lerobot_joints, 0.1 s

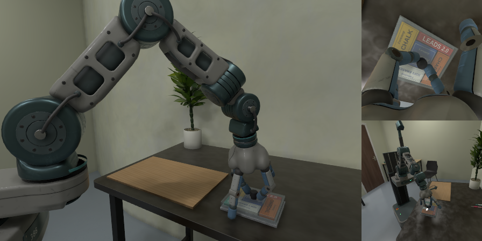R joints 6 -4 35 101 -6 29 74, 700 0 48, 27 8 -96, 31 -95 0, 20, tips 0 -19 157, 98 0 155, 0 20 157, -100 0 155. Torso joints 522. Camera 313 -456 355, 35 92 -17, 93 -36 -2
{"j1.pos": 5.8, "j2.pos": -3.9, "j3.pos": 34.9, "j4.pos": 100.6, "j5.pos": -6.1, "j6.pos": 28.9, "j7.pos": 73.8, "grip.pos": 12, "thumb_x.pos": 0.0, "thumb_y.pos": -18.8, "thumb_z.pos": 157.2, "index_x.pos": 98.4, "index_y.pos": 0.0, "index_z.pos": 155.3, "middle_x.pos": 0.0, "middle_y.pos": 19.9, "middle_z.pos": 157.4, "ring_x.pos": -100.3, "ring_y.pos": 0.0, "ring_z.pos": 155.0, "t1.pos": 521.7}

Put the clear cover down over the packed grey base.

{"j1.pos": 5.8, "j2.pos": -3.9, "j3.pos": 35.0, "j4.pos": 100.6, "j5.pos": -6.1, "j6.pos": 28.9, "j7.pos": 73.8, "grip.pos": 23, "thumb_x.pos": 0.0, "thumb_y.pos": -30.8, "thumb_z.pos": 157.2, "index_x.pos": 110.3, "index_y.pos": 0.0, "index_z.pos": 148.3, "middle_x.pos": 0.0, "middle_y.pos": 31.0, "middle_z.pos": 157.4, "ring_x.pos": -112.3, "ring_y.pos": 0.0, "ring_z.pos": 148.0, "t1.pos": 521.6}
